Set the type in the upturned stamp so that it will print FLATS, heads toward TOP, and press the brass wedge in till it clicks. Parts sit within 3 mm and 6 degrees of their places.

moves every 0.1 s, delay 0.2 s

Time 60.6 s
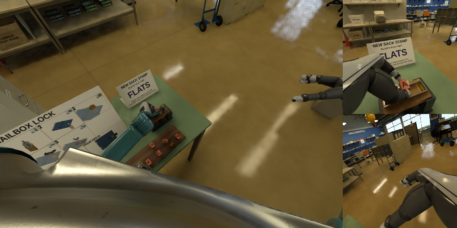C557 R602581327433552553564504577096t515488623i521606624m504606625e596600228 L480651353546579540565500424011t515472624i515436625m507455563e431609256 E516557

L499503498
L500505498
L500506499
L500506500
L500505500
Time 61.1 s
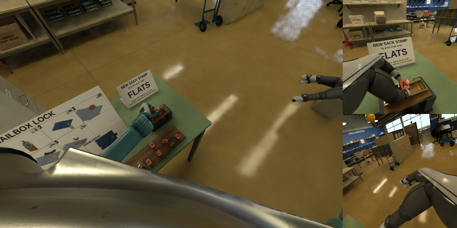C557 R602581327433552553564504577096t515488623i521606624m504606625e596600228 L480652352547578541565501424011t515472624i515436625m507455563e431610255 E516557

L500504500
L499504499
L498503498
L498502498
hold
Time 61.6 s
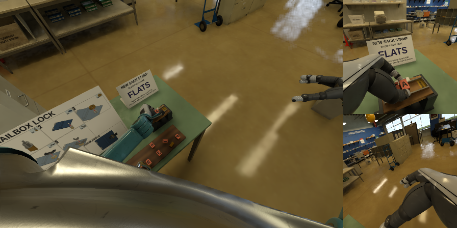C557 R602581327433552553564504577096t515488623i521606624m504606625e596600228 L480654352547578541565501424011t515472624i515436625m507455563e431610254 E516557

hold
Lt500492498i501508498
Lt500498500i500502500
Lt500501500i500499500
Lt500501500i500499500
Lt500502500i500498500
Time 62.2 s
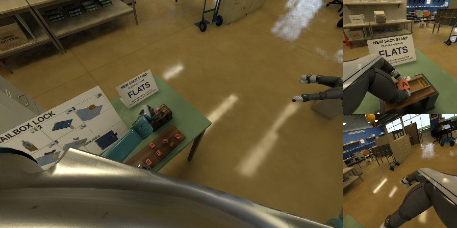C557 R602581327433552553564504577096t515488623i521606624m504606625e596600228 L479655352547578541565501424013t515473624i515435625m507455563e431610254 E516557

Lt500502500i500498500
Lt500505500i500494500m500501503
Li500493500m500501506
Li500493500
Lm499500506
L500496499500502500500i500497500m499500506
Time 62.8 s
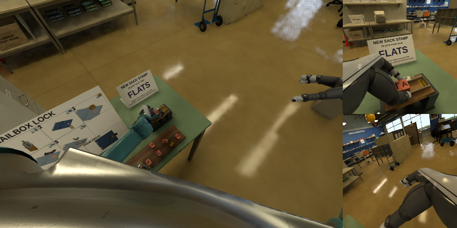C557 R602581327433552553564504577096t515488623i521606624m504606625e596600228 L479655352547578541565501424020t515478624i515428625m507457567e431610254 E516557

L500484497500507501500
L500475494499515501500i500502500e466492510
L502478490498524502500e451484518
L503485488498531503500i500503500
L504492487499534503500
